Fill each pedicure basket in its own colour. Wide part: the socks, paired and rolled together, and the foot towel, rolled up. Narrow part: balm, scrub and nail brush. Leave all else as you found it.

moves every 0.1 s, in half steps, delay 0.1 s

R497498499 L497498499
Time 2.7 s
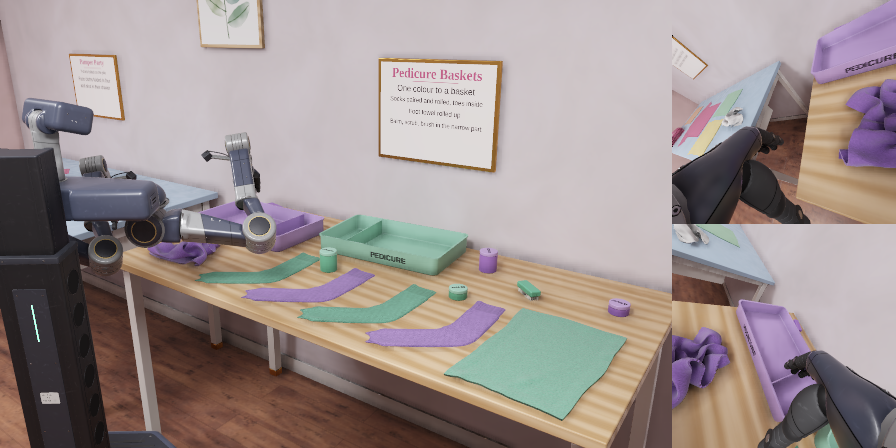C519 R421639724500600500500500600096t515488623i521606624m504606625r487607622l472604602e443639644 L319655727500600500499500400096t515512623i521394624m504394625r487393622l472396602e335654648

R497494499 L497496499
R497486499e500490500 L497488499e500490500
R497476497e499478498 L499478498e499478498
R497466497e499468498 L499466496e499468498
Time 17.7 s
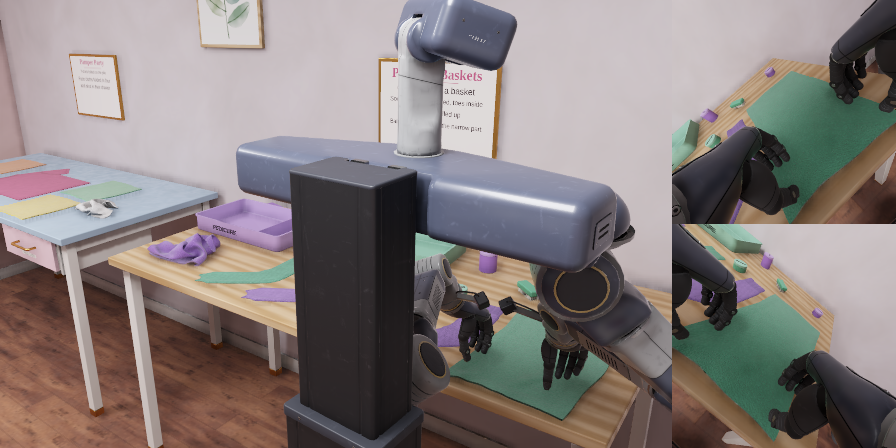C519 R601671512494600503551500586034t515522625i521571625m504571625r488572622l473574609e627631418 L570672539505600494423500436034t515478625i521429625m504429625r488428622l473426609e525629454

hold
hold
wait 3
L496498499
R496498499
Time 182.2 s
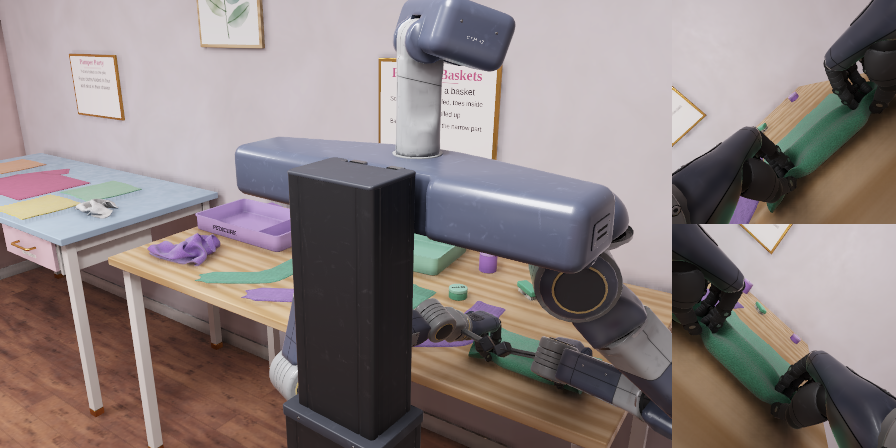C519 R613681527523592533545460580011t515531626i521558626m504556626r488555622l472553610e624634418 L583680552529591529429541443005t515466626i522447627m504447626r487448622l472446609e480652488

Rt501521494i499490497m500496497 L499502503t500491498i499506498m500502499l501504500
R499502498t502529490i499486495m500494496r500497499 Lt501481495i499509497m500502498
Rt502529489i499486495 L496502501t502473491i499513495m500504497
Lt503470488i499515494m500505497
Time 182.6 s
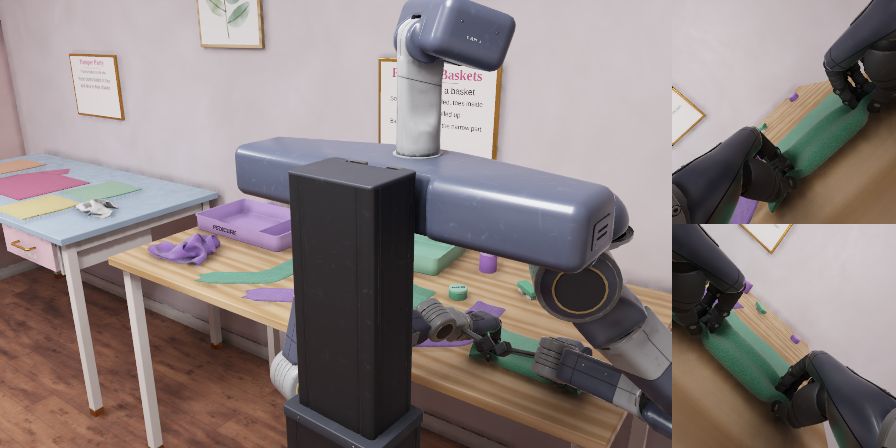C519 R613681527523592533545460580006t516534625i521555626m504555625r487551623l472552609e624634418 L583680553529591529429541443001t515465626i521448626m504450625r487453621l473451609e480652488

hold
Ri499487495
Lt500472489
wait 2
R502498499496500501500l500499500 L500498500497500503500m501504498
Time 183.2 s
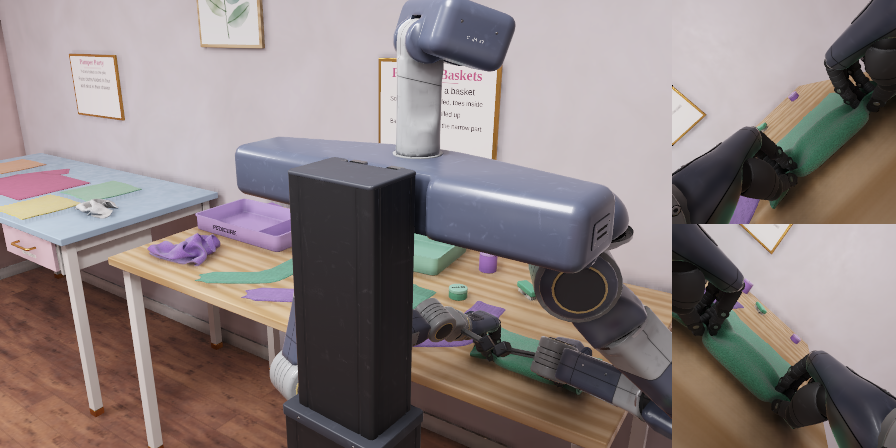C519 R613681527523592533545460580005t516535625i521555626m504555625r487552622l472552609e624634418 L583680553529591529429540442000t519463625i527449626m504451624r487453621l473451609e480652488

R505494503493500504500 L501492504494498506500
R506490505492500507500m500494498 L504488505492498507500
R506486505490498507500 L504486505490498509500m500505498
R506484505488498510500 L502484506488498510500
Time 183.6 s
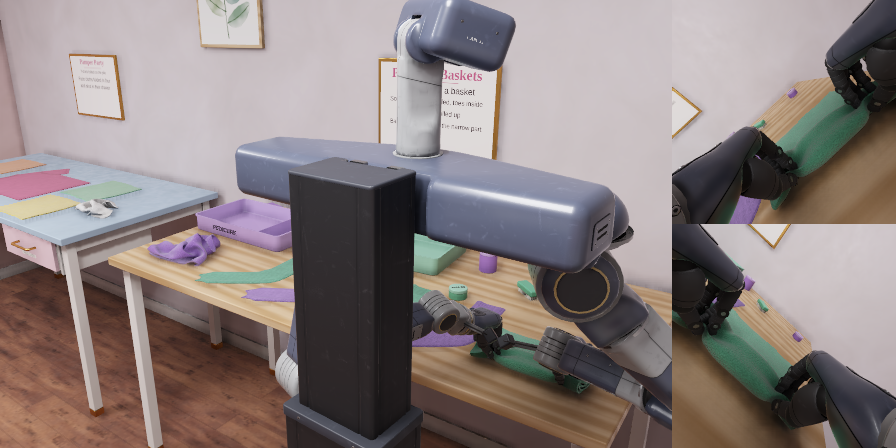C519 R614679528519594528546466582004t516535625i521554626m504555625r487551622l472551609e626633420 L583679553524594524428534440000t519463626i527449626m504451624r487453621l473451609e482653490

R504482505488496510500 L502482506488498508500
R504482505488496510500t501527490 L502484506488496508500t499472489
R504482505488498510500 L502484506488496510500
R504484507488498508500m501494498r500498500 L504484505490498509500
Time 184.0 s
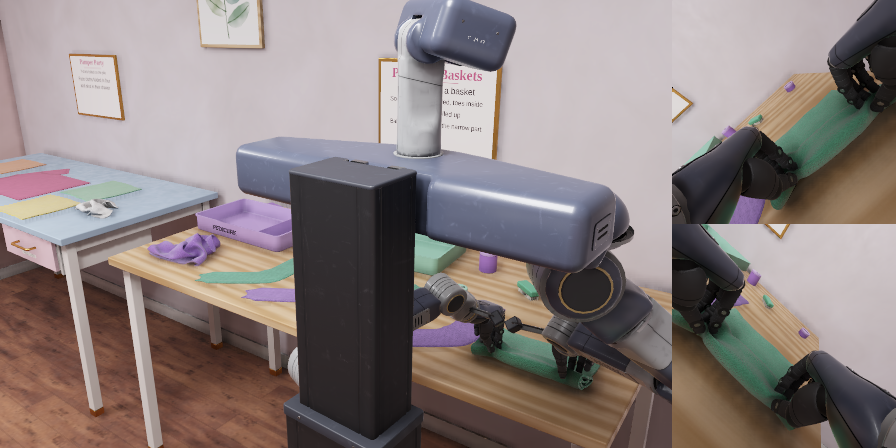C519 R615676529512597520546477586004t517535625i521554625m504554625r487551622l472551609e631628424 L584676554517597516428524435000t519463626i527449626m504452624r487453621l473451609e487655496

R505486509490498507500t501527489i499487495 L504486507490498509500t499471488i493515494
R507488510490498509500 L506490511488498510500
R510490512488500510500 L508490512487500511500
R511492513488500508500 L508490512488500508500
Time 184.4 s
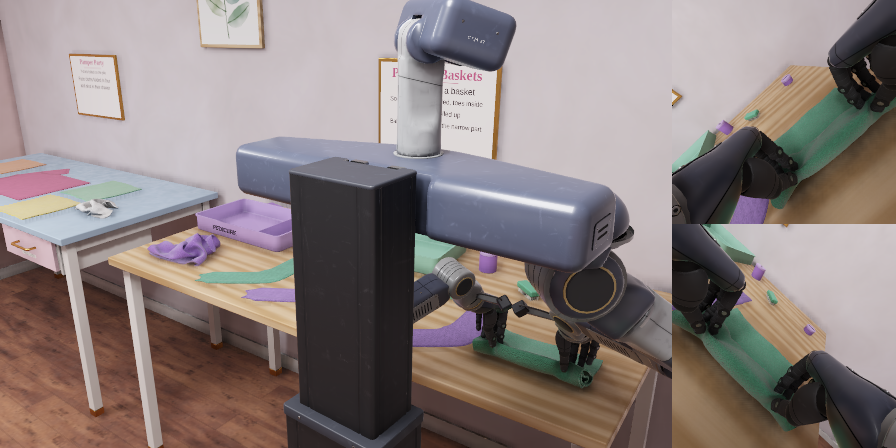C519 R616673530505599512546487588004t517535625i522554626m505554625r487550622l472551609e635623429 L585673556510599508427513433000t519463626i528450626m504452624r487453621l473451609e493655503

R511492513488500508500 L509492514488500508500
R509492514488500510500 L509494514488500510500
R511492513488500510500 L508492512488500510500
R511492513488500508500 L508492512488500508500
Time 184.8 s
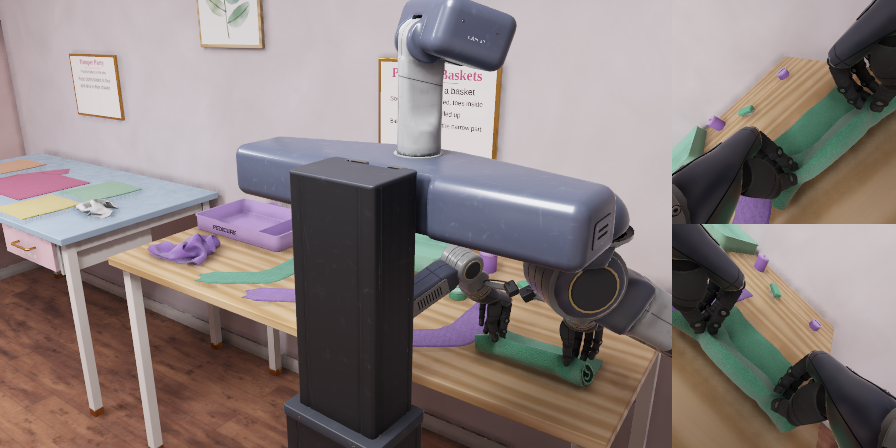C519 R618672533498600502546499589004t517535625i522554626m505554625r487549622l472551609e638618435 L587672559503600499427501432000t518463626i528450626m504452624r487453621l473451609e501654511

R511492513488500508500e512474530 L509492514488500508500
R511492513488500510500e510474530 L509492514488500510500
R509492514490500509500e507480527 L508492512488500510500
R508494512492500507500i498487495 L507494510490500507500
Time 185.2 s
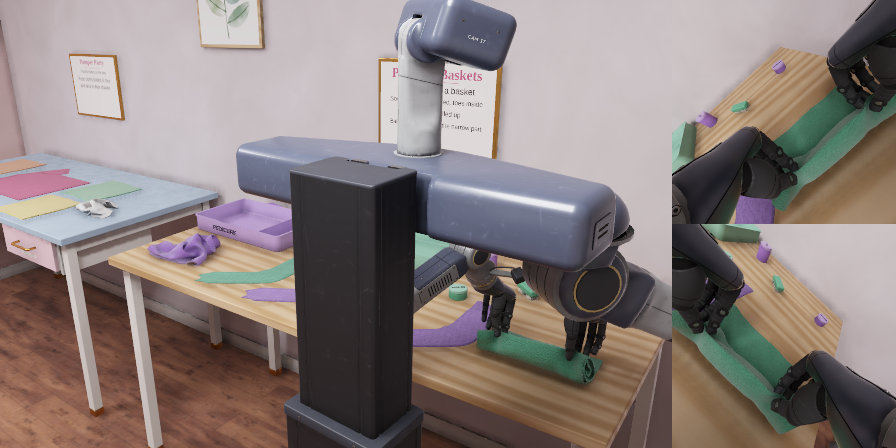C519 R621671536491599493546510588003t517535625i522554626m505554625r487549622l472551609e641613441 L589671561496599490427490432000t518463626i528450626m504452624r487453621l473451609e507652518

R507494508491500505500 L504494507493500504500
R504494505493500504500 L502494506495500504500
R501496504497500503500m500494498l501499500 L501496504
Rr500499499 L501498502498500501500
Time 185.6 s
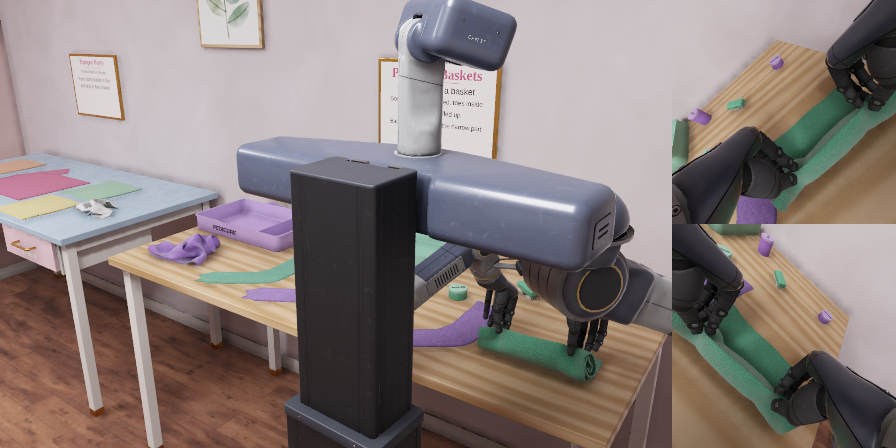C519 R622670538487598488545517587003t517535625i521554626m505554625r487549622l472551609e641611445 L590670563492598484428483433000t518463626i528450626m504452624r487453621l473451609e512650523

R500498500
hold
hold
hold
R501500502499500503500 L501500502499502503500
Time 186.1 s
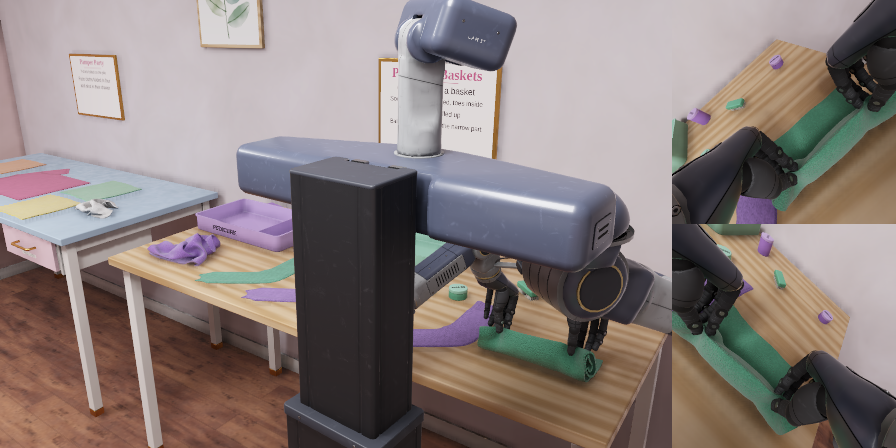C519 R622670538487598488545517587003t517535625i521554626m504553625r487548621l473550609e641610446 L590670563492598484428483433000t518463626i528450626m504452624r487453621l473451609e512649524

R504500507495500504500 L504500507495502504500
R508502512493500504500 L508502512493500504500
R511504515492500507500 L511504515492500507500
R512504517490500507500 L512504517492500507500
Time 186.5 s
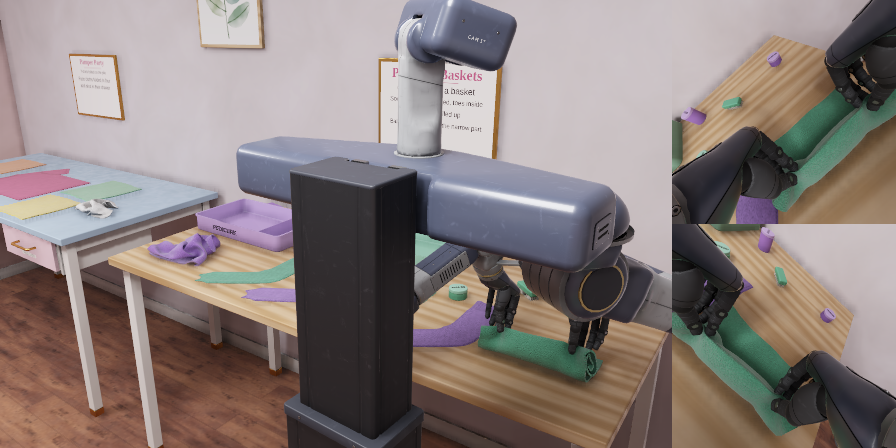C519 R624670540484597484545522587003t517535625i521553626m504553625r487548621l473550609e641610448 L592670565489597480428478434000t518463626i528450626m504452624r487453621l473451609e515648526

R514502517490500507500 L512502517490500507500
R512504517492500507500 L511502515490500507500
R512504517492500507500 L512504517492500507500
R512510517490500507500 L512510517491500505500
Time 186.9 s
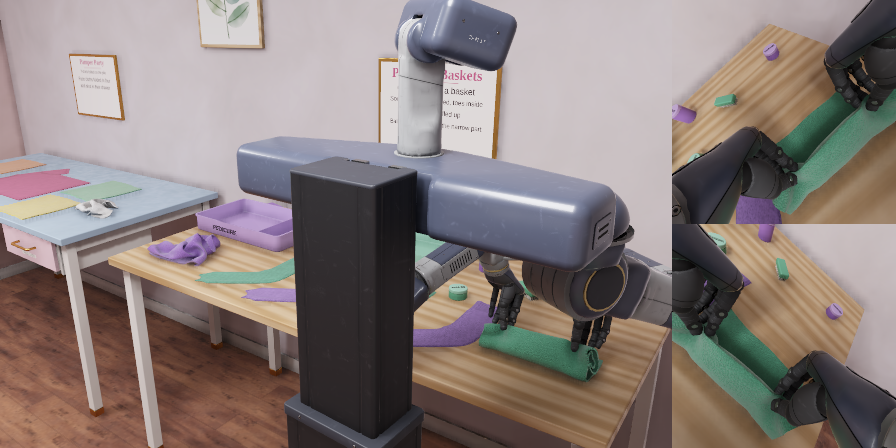C519 R626671544478595477543530585003t517535626i521553626m504553625r487548621l473550609e640609455 L595671569483595473429469436000t518463626i528450626m504452624r487453621l473451609e520644531

R514516519492500507500 L512516519491500505500
R512518519494500506500 L512518517494500506500
R511516515495500506500e489496531 L511516513495500504500
R507512510497500503500 L507512510497500503500
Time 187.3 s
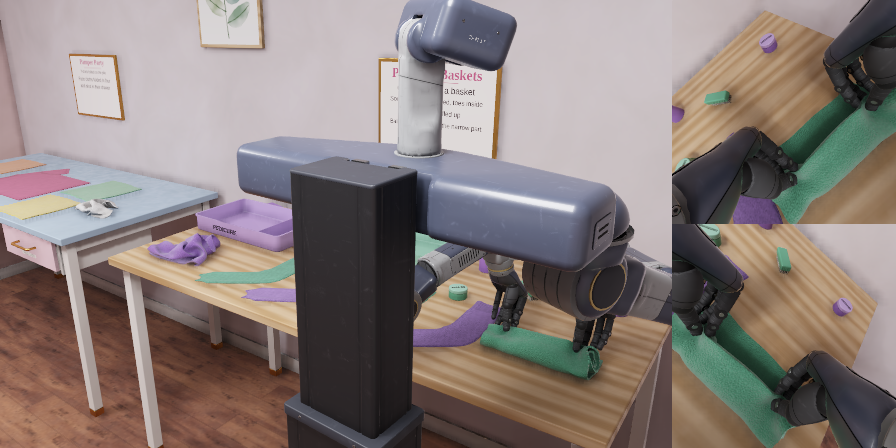C519 R629675548473592471541538583003t517535625i521553626m504553625r487548621l473550609e637608462 L597675572478592467431462439000t518463626i527450626m504452624r487453621l473451609e525640535

R504508505496500501500 L504508507
L501502504498500501500
R499500498
L497500499
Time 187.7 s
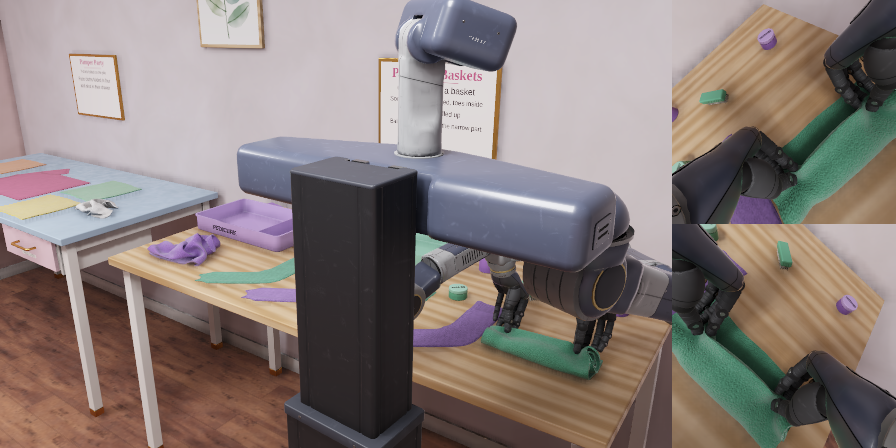C519 R630676550472591469540540582003t517535625i521553626m504553625r487548621l473550609e636608465 L599676574477591465432460439000t518463626i527450626m504452624r487453621l473451609e527638537

hold
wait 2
R500496500t500524490i499490495m500497498r500501501l499502500 L499496498502500499500t500474490i492511495m501502499r500498501l499498500
R501494502t499510496i500501499m500505500r500509501l499508501 L500494500t498490495i494502498m500492500r499489501l498491501
Rt498494498i500513500m500513500r499517501l499516501 Lt498507498i496488500m500485501r500483501l498481501
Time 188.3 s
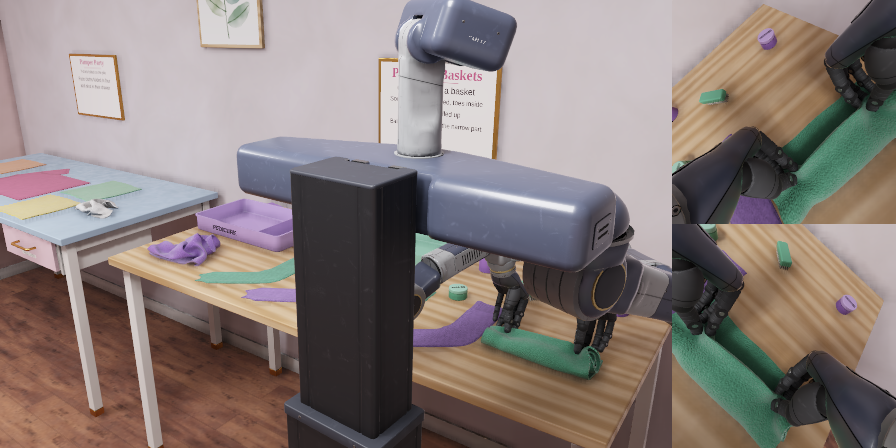C519 R630676550472591469541540582003t517535625i521553626m504553625r487548621l473550609e636608465 L599676574477591465432460439000t518463626i527450626m504452624r487453621l473451609e527638537

Rt498488499i501515500m500514501r500519500l500520500 Lt499515499i499483499m500482501r500482500l500480500
Rt498485499i500514499m500514500 Lt499517500i498481500m500483501r501489499
Rt499490500i500508499m500508500r501508499 Lt499512500i499487499r500491499l501493499
Rt500496500i500502500m500503500l501503499 Lt500504500i499496500m500495500l501497500
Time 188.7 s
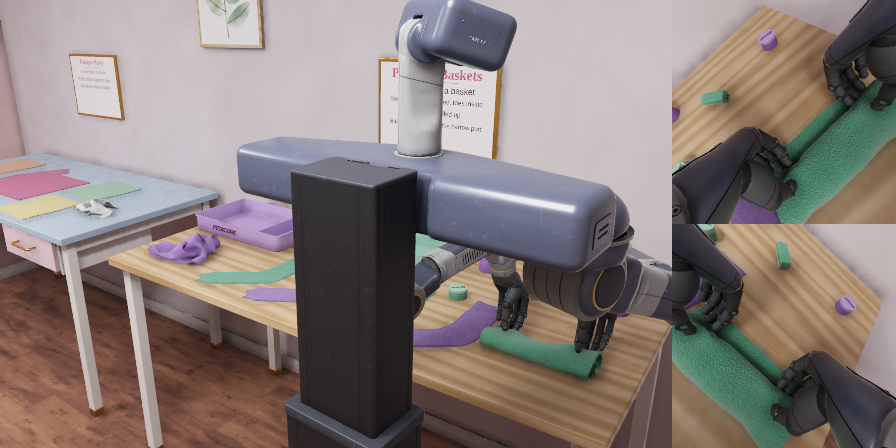C519 R631676550472591469541540582027t515526624i521568625m504568625r487568622l472569610e636607466 L599676574477591466432460439025t515474624i522433626m504434625r487435622l472431610e527638537

Rt500500501 Lt500499500i500501499l501498500
R497498499 Lt500499500i500502500
Rm500499500l500501500
hold
hold
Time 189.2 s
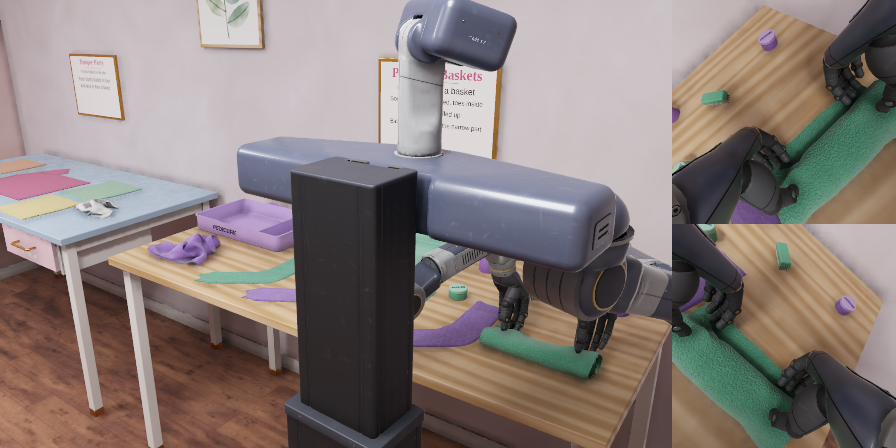C519 R631676550472591469541540582033t515523625i521570625m504571625r487571621l473573609e636607466 L599676574478591466432460439032t515477624i521430625m504429625r487429621l473427609e527638537

R497492499503500497500t500498500i500502500m500502500r500502500l500502500 L497492499503498497500t500502500i500498500m500498500r500498500l500498500
R497484499507500496500 L497484499505498494500
R499476498510502493500 L497476499508500493500
R497472497513500489500 L497472499512500490500
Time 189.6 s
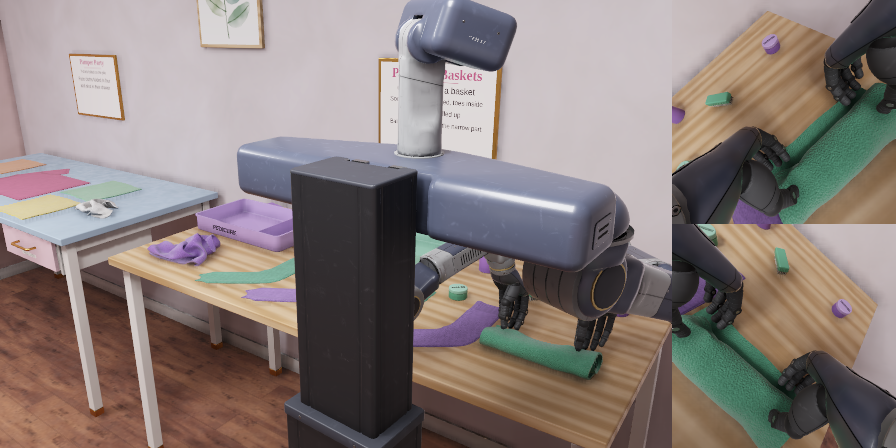C519 R631674550474593472542537583036t515521625i521572625m504572625r487573621l473574609e637607464 L599674574480593468431464438035t515478624i521428625m504428625r487428621l473426609e526638536

R496476493513500489500 L496476493513500489500
R493482490513500489500 L492484488513500489500
R489488487513500489500 L489488487513500489500
R487490485513500489500e510500472 L488490487513500489500
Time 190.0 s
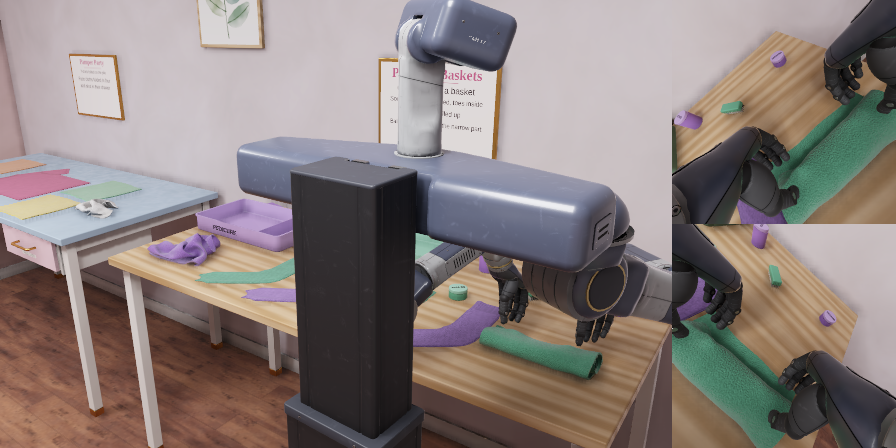C519 R630669549482597482544524586036t515521625i521572625m504573625r487573621l473575609e639607458 L598670573488597478429476434036t515479624i521428625m504427625r487427621l473425609e523642533

R487492485512500490500 L487492485513500489500
R487492485513500489500 L487492485513500489500
R487492485513500489500 L489492485514500491500
R487492485514500491500 L489492485512500492500
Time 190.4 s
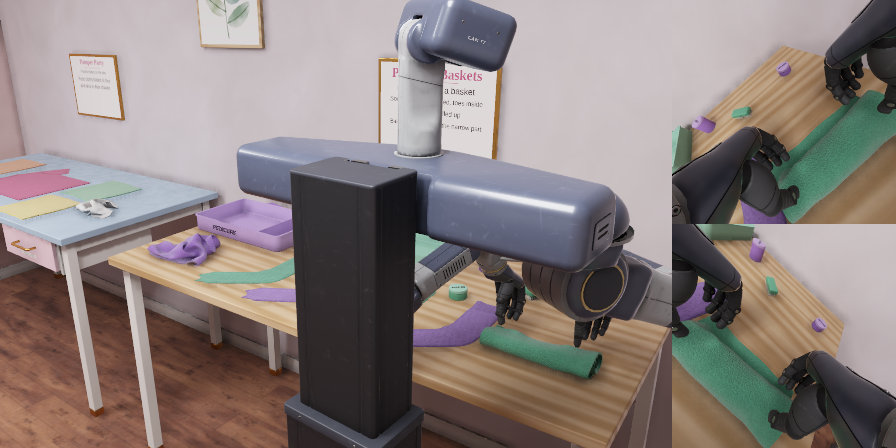C519 R628668546490599492546512588036t515521625i521572625m504573625r487573621l473575609e641608451 L596668571495599488427488432036t515479624i521428625m504427625r487427621l473425609e517647528

R488492487512500492500 L489492487510500491500
R490494488508500493500 L491494490510500493500
R491496492506500494500 L491496492509500495500
R494496494505500496500 L494496494505500496500
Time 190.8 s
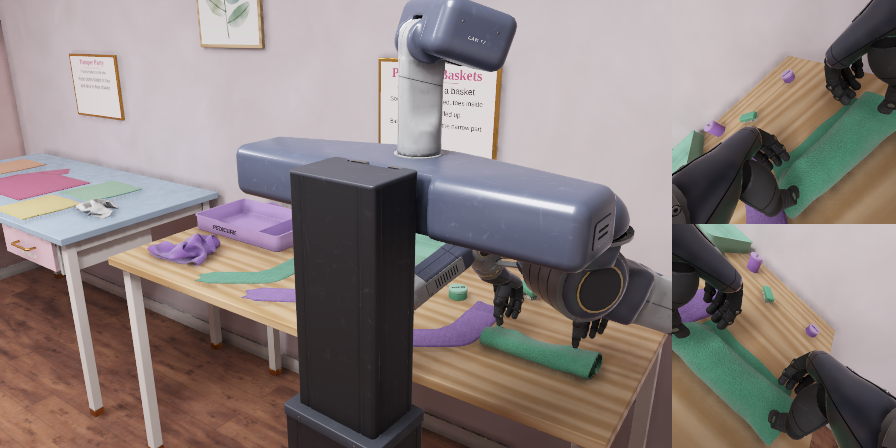C519 R626667544495600500546502589036t515521625i521572625m504573625r487573621l473575609e642610446 L594667568501600496427498432036t515479624i521428625m504427625r487427621l473425609e512650523

hold
hold
hold
R495502497503500497500t500497500i500503500m500503500r500503500l500503500 L496500495503500497500t500503500i500497500m500497500r500497500l500497500
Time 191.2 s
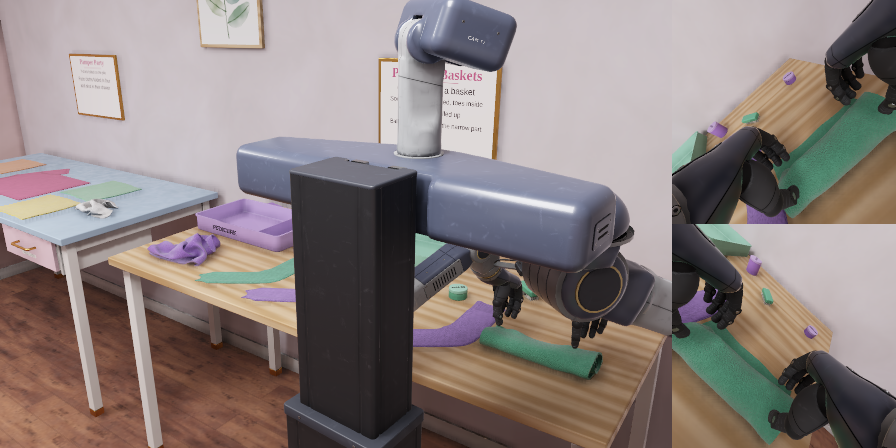C519 R626666544497600502546500589036t515521625i521572625m504573625r487573621l473575609e641611444 L594666568502600498427500432036t515479624i521428625m504427625r487427621l473425609e511651522

R494504494506500494500 L493502492506500494500
R490506488510500491500e496512482 L491506490510502491500
R489508487513500489500e493518477 L490508488513502489500
R489508487515500487500e490526474 L490510488515500489500
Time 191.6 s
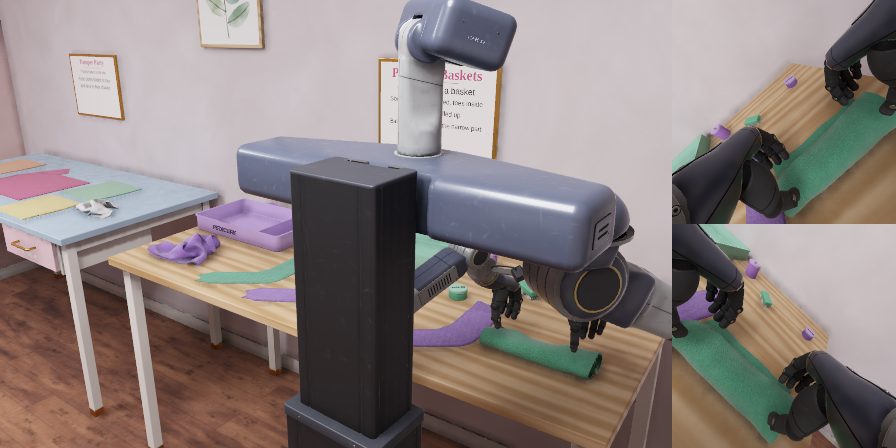C519 R625668543502600508546492588042t515518625i521575625m504576625r487576621l473577609e641613442 L593667567507600503426508433042t515481624i521425625m504425625r487425621l473423609e507652518

R488510487515500487500 L490510488515500489500
R488510487515500489500 L490510488515500489500
R489510487515502489500 L490510488515502487500
R489510487515502487500 L489510487515502487500
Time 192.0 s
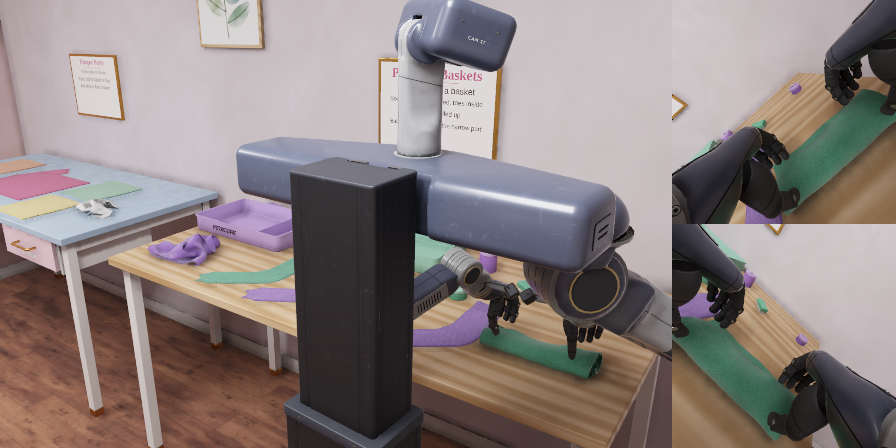C519 R623670540510598519545478587042t515518625i521575625m504576625r487576621l473577609e638620435 L592670565516598515428521434042t515481624i521425625m504424625r487424621l473422609e500654510

R488512487513500488500 L488510487515500489500
R490514488513500489500 L490516488515500489500
R493520490513500489500 L493522492513500489500
R494528495512500490500e473528481 L494530495510500491500
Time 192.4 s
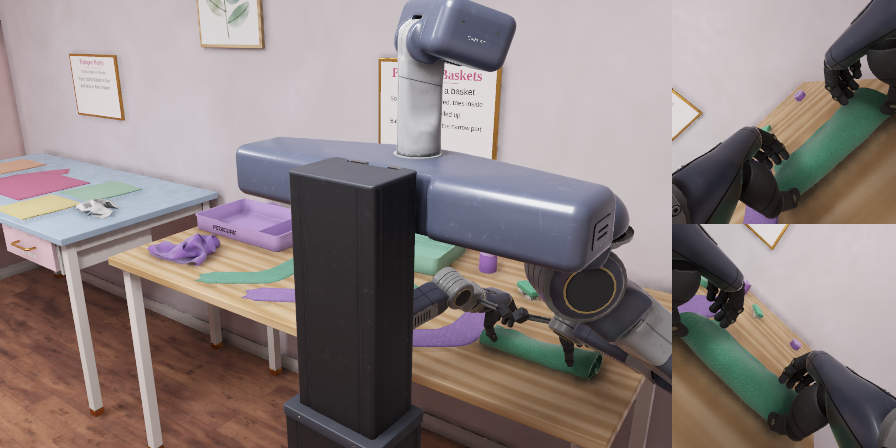C519 R622673538519594529543465583042t515518625i521575625m504576625r487576621l473577609e632627429 L590673563524594525430535438042t515481624i521425625m504424625r487424621l473422609e492655502

R497534499508500493500e478522490 L497532499508502493500
R498530501505500496500 L498530501505500496500
R501522502 L500522500503500497500
R500510500502500499500 L500510500
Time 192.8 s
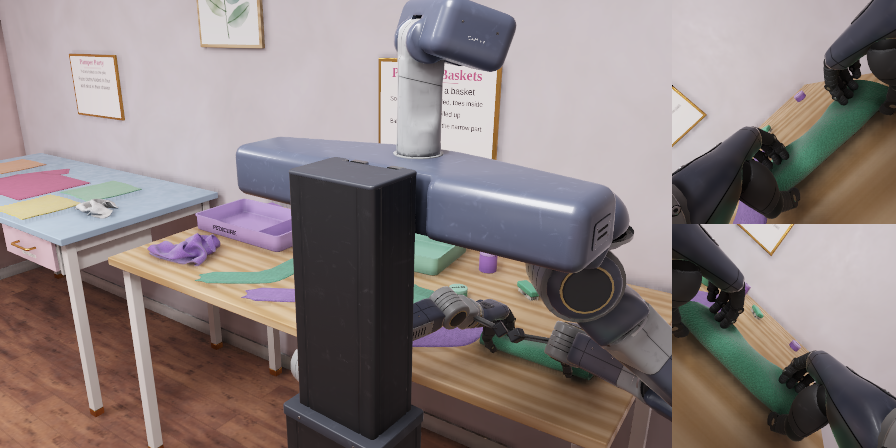C519 R622679538523591534541459581042t515518625i521575625m504576625r487576621l473577609e627633426 L590679563528591530431541440042t515481624i521425625m504424625r487424621l473422609e488655497

hold
L497500499
hold
hold
hold
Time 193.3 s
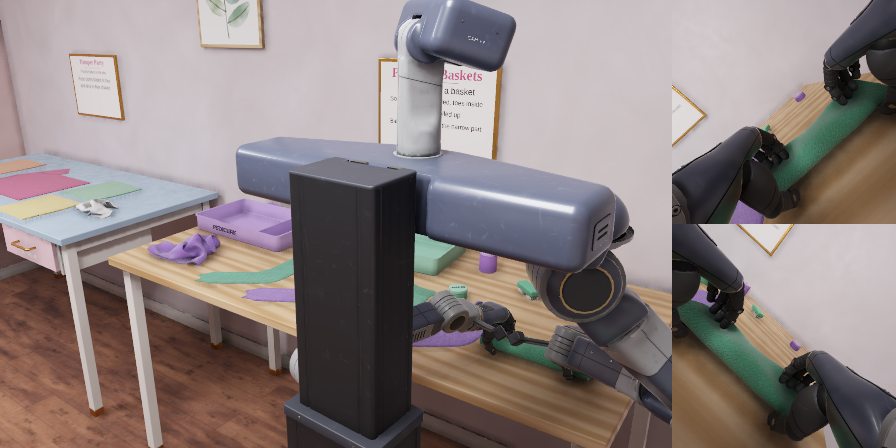C519 R622680538523591535541458581042t515518625i521575625m504576625r487576621l473577609e626633425 L590680563529591530431542441042t515481624i521425625m504425625r487424621l473422609e488655497

L500500500
R500502500 L500502500
hold
R498502501 L500502500
L500504500
R500502500 L498502501
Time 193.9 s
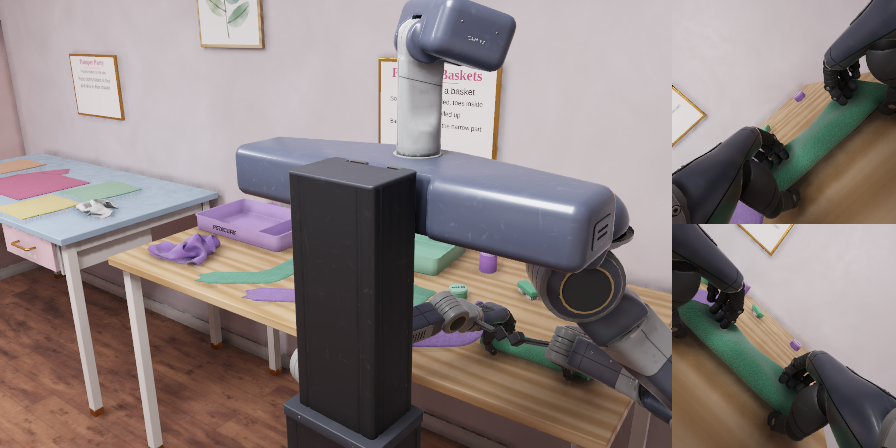C519 R622680539523591535541458581042t515518625i521575625m504576625r487576621l473577609e626634425 L591680563529591530431542441042t515481624i521425625m504424625r487424621l473422609e488655497

Lm500500501
hold
Rt500500499
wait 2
Rt500504500i500495500m500495500r500495500l500495500 L500500500t500495500i500505500m500506499r500504500l500504500
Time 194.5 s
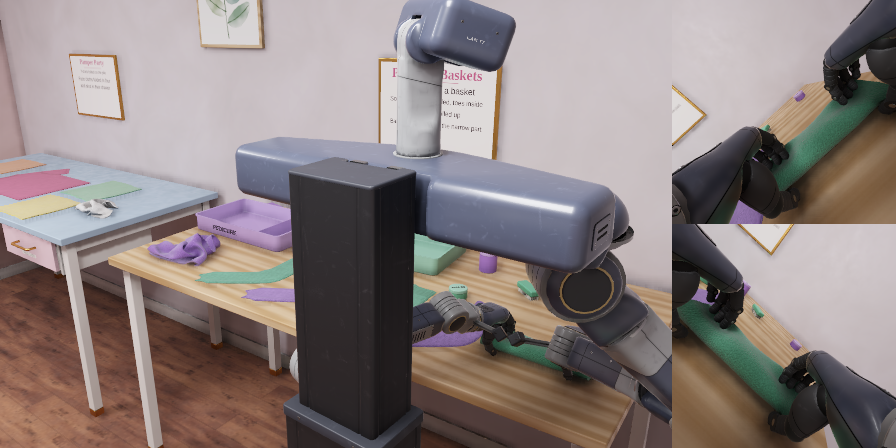C519 R622680539523591535541458581042t515519624i521575625m504576625r487576621l473577609e626634425 L591680563529591530431542441042t515482624i521425625m504424626r487424621l473422609e488655497

R500500500 L501500502
R501500502i500495500r500495500l500495500 Lm500506499r500505500
R501500502t500503501i500495500m500495500r500495500l500495500 L501502502t500497500i500505500m500505500r500504500l500504500
R501500502t500503500i500495500m500495500r500495500l500495500 L501502502t500497500i500505500m500504500r500504500l500504500
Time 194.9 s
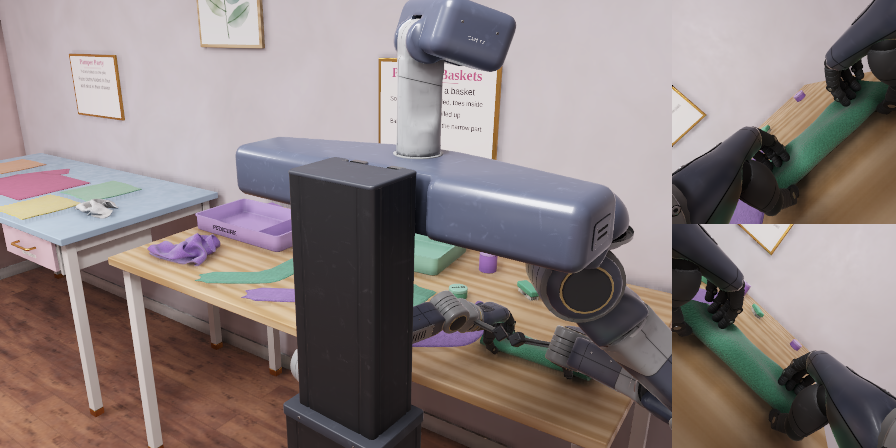C519 R622681539523591535541458581034t515522624i521572625m504572625r487571621l473573609e626634426 L591680564529591530431542441033t515477624i521428625m504429625r487428621l473426609e488655497

R501500502t500503500i500495500m500495500r500495500l500495500 L501502502t500497500i500505500m500504500r500504500l500504500
R501500502t500505500i500494500m500495500r500495500l500495500 L501502502t500496500i500505500m500505500r500504500l500505500
Ri500494500m500495500r500495500l500495500 L501502502t500496500i500505500r500504500l500505500
R501502502t500504500i500493500m500495500r500495500l500495500 L501502502t500496500i500506500m500505500r500504500l500506500
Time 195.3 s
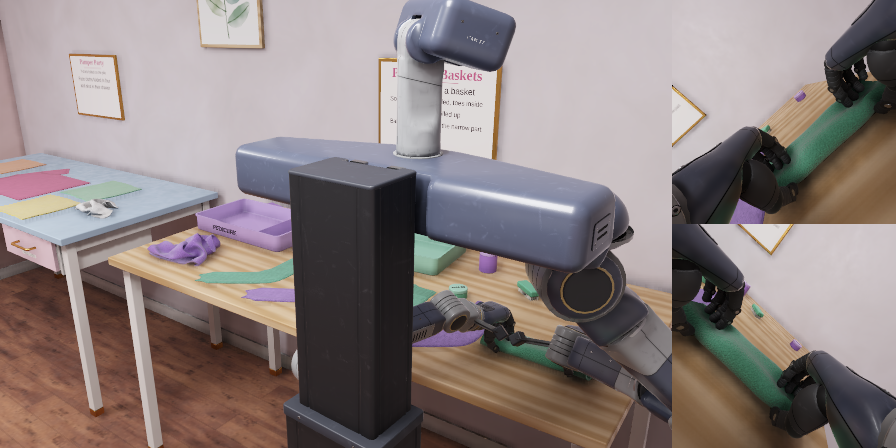C519 R623680540523591535541458581026t515526624i521567626m504567625r487566622l472567609e626634426 L591680564529591530431542441026t515474624i521433626m504434625r487433621l472431610e489655498

R503502501t500505500i500493499m500494500r500495500l500495500 Lt500496500i500506500m500505500r500504500l500506500
Ri499492499m500494500r500495500l500495500 L501502502501498502500t500495500i500507500m500505500r500504500l500506500
R503500501t500505500i499492499m500494499r500495500l500495500 L501504502i500507499m500505500r500504500l500506500
R503502501t500505500i499492499m500493499r500494500l500495500 L501504502t500494500i500508499m500506500r500504500l500506500
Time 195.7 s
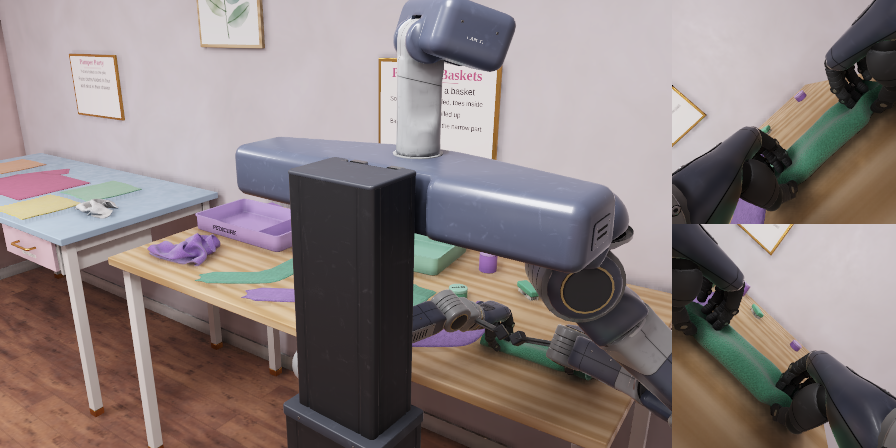C519 R623680540523591535541458581017t515530625i522562626m504562626r487560622l472561609e626634426 L592680565529591531431542441019t515472625i521438626m504438626r487438621l472438610e489655498

R503504501t499506500i500492499m500493499r500494500l500495500 L501502502t500493500i500508499m500506500r500504500l500506500
Rt499507499i500495499m500493499r500494500l500495500 Lt500497499i500503499m500506499r500504500l500506500
R502502499t499503499i500497499m500492499r500494499l500495500 L499504503m501507499r500504500l500506500
R501502497497502499500t499507498i500494498m500496498r500495499 Lm501507499r500505500l501506500
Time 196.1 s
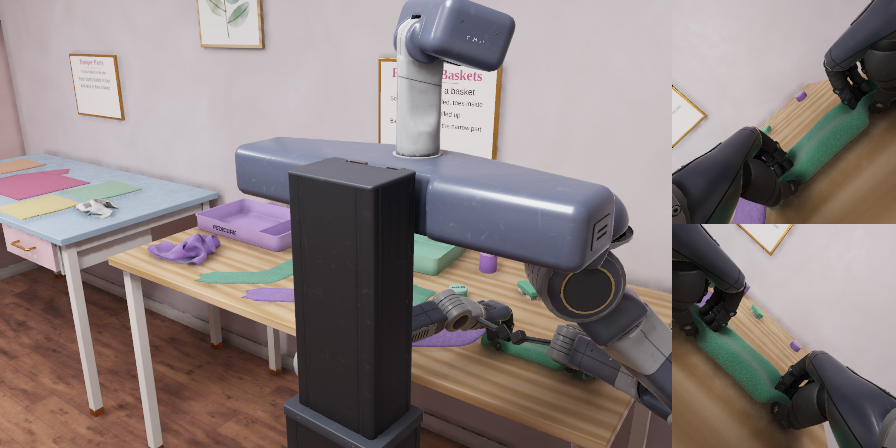C519 R623680541523591536541458581011t516532625i521558627m504558627r487554622l472554609e626633427 L592680565528591531431542441014t515471626i521442626m503443626r487442621l472446610e490655499

R501504497t500516495i499489497m500494497 L498502501m500507499r500505500
R502504499500502500500t501524492i499485495m500493496 Lt500490498i499504499m500503498r501506500l501499499
R501504497t502526490i499484494m500492496 L497504499t501481495i499508497m500505496
Rr501498500 Lt502473492i499512496m501507496
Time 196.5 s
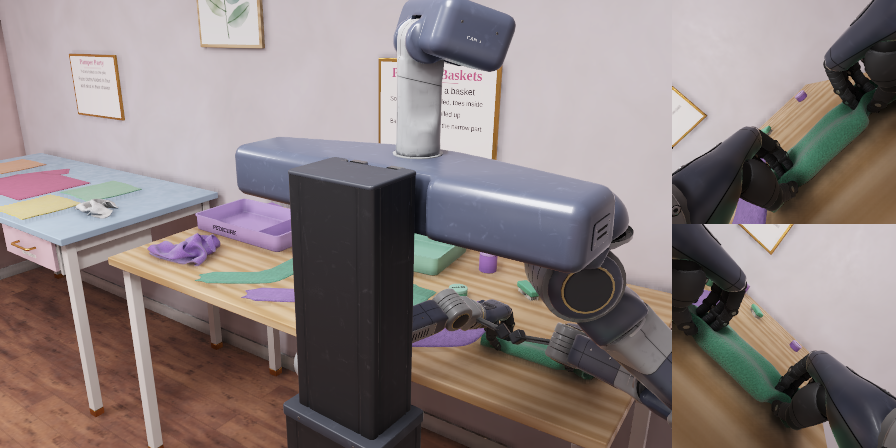C519 R623680541524591535541458581007t516535625i521557626m504557626r487551622l472551609e626634427 L592680565528591531431542441013t515472625i521442625m503446627r487447622l473451610e490655499

R501504497i499484494m501491496l500499500 Lt502474491i499513495m501508496
Rr500497499
Rt501524491 Lt502477491i499514495r500503499l500501500
R502502499496500501500 L496504501497500503500
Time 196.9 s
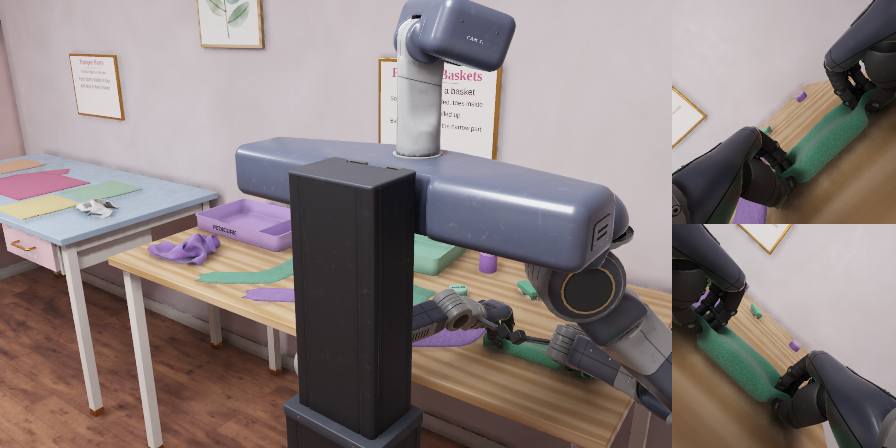C519 R623680541524590535541458581005t517536624i523556626m504557626r487550622l472550609e626634427 L592679565529591531431542441007t516466624i521443625m504445626r488448622l473448609e490655499

R503498501495500504500 L499500504493500504500m500509496
R508492504492502507500t501524490 L501494508492498507500t501477491r500503499l500501500
R511486507488502510500m500491496r501497500 L503488510488498510500m501510496r500503499
R509480508485500511500t501525490i497484494 L504482511485500511500t502476491
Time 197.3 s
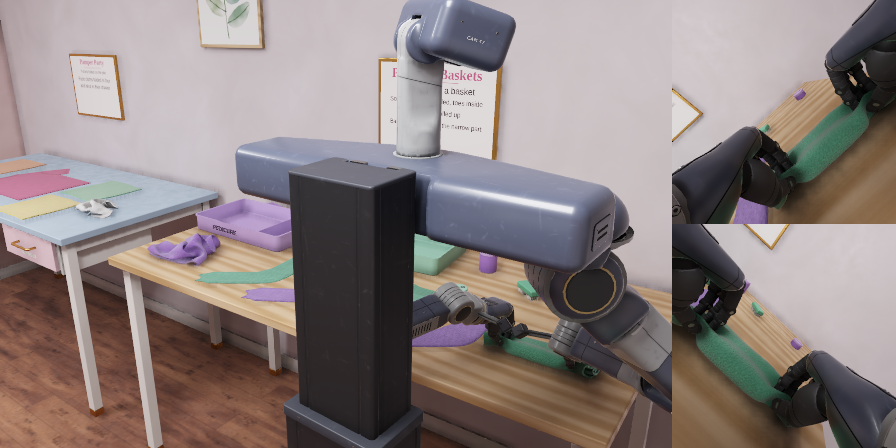C519 R624679541520593531543463582005t517536625i523556626m504556626r487549622l472550609e628632429 L593678566525593527430537439007t516466624i521444625m503445626r487449622l473450609e492655501

R509476508485500511500l500499500 L504478511485500511500r501503499
R509476510485500511500 L506478511485500511500i500513495l500501500
R511476509485500511500m501491496r500499499 L506476511485500511500
R510474512487500511500 L507474515485500511500i499513495
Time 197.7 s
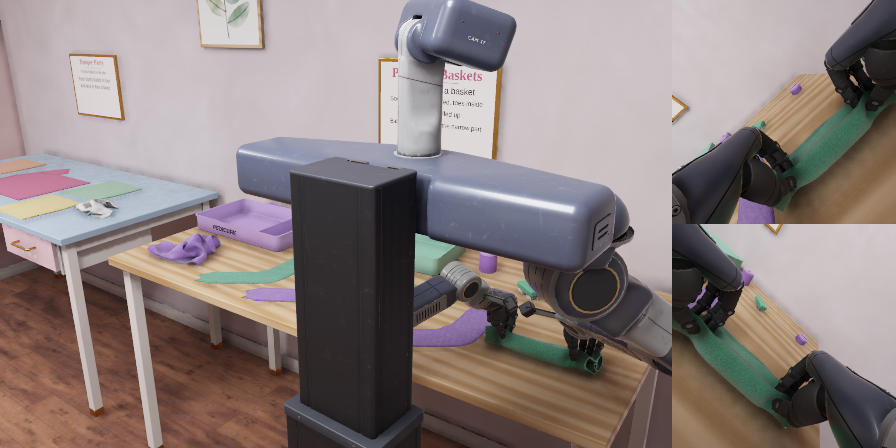C519 R626675543512597520546477586004t516536625i521556627m503555626r488548622l472549609e635624435 L594675568517597516427524435006t516466625i521445625m504446626r488451622l473450609e498655508

R511472513487500511500e524454534 L509474516487500512500m500509496r500502500
R513472515485500511500e522450537 L510472518487500512500
R516472516485502511500i499484494e518454536 L512472517485500511500t501475490i499513495
R516468516487502511500e515460533 L512470517485500511500
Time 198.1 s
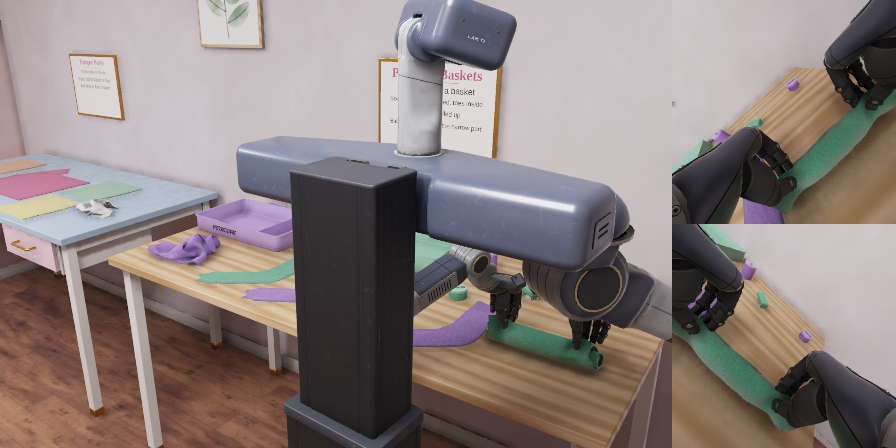C519 R628669546503600509547490588004t516536625i521556627m504554626r487547622l472549609e640614442 L596669571509599505426510434006t516467625i521445625m504447626r487452622l473451609e506652518

R513462515488500510500e512460532 L510464518487500511500
R510456512490500507500 L507456515492500507500
R506450506 L505448509497500503500
R503446503498500501500 L501446504
